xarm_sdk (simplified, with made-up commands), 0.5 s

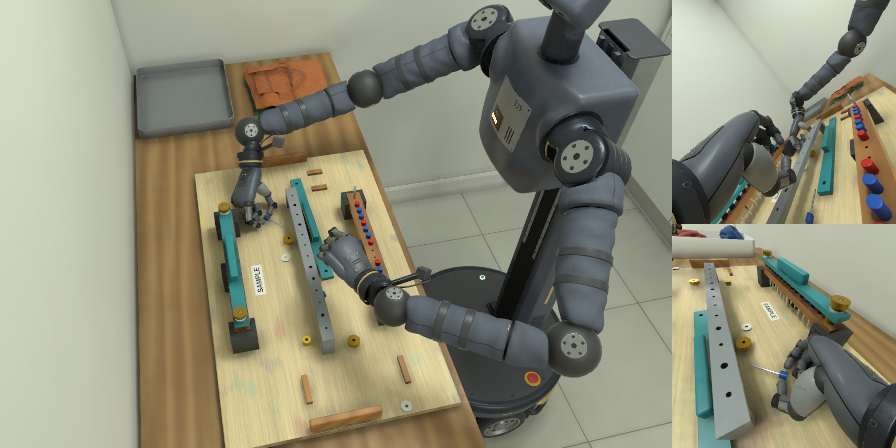R 635 -114 13, -36 35 -87, 70 72 0, 9, tips 18 29 106, 18 65 108, 6 43 74, -10 40 66, -21 39 59. L 521 116 131, 27 -64 -72, -25 68 -69, 9, tips 17 -30 107, 18 -64 108, 6 -43 74, -10 -40 66, -21 -40 59. Base. Camera 721 911 1143, -16 -65 -75, -97 23 1
right.set_servo_cartesian([634.8, -113.5, 12.5, -179.9, -30.0, 135.9])
right.set_gripper_position(83)
right.move_thumb(17.6, 29.3, 106.0)
right.move_index(17.8, 64.5, 107.5)
right.move_middle(6.3, 43.0, 73.8)
right.move_ring(-10.0, 40.1, 66.2)
right.move_little(-21.2, 39.4, 59.1)
left.set_servo_cartesian([520.7, 116.4, 131.5, -136.3, 1.2, -158.7])
left.set_gripper_position(80)
left.move_thumb(17.4, -29.8, 106.8)
left.move_index(17.6, -64.2, 107.9)
left.move_middle(6.1, -43.4, 73.9)
left.move_ring(-9.7, -40.4, 66.0)
left.move_little(-21.5, -39.6, 59.4)
base.move(0.0, 0.0, 0.0)

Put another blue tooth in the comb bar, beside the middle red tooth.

right.set_servo_cartesian([634.5, -113.4, 11.0, -179.8, -30.0, 135.9])
right.set_gripper_position(3)
right.move_thumb(17.6, 33.8, 106.0)
right.move_index(18.9, 56.8, 107.7)
right.move_middle(6.3, 43.1, 74.0)
right.move_ring(-10.0, 40.2, 65.8)
right.move_little(-20.9, 39.4, 59.2)
left.set_servo_cartesian([520.8, 116.4, 131.5, -136.3, 1.2, -158.7])
left.set_gripper_position(78)
left.move_thumb(17.4, -29.9, 106.8)
left.move_index(17.6, -63.9, 107.8)
left.move_middle(5.8, -43.5, 74.0)
left.move_ring(-9.7, -40.3, 65.9)
left.move_little(-21.3, -39.6, 59.5)
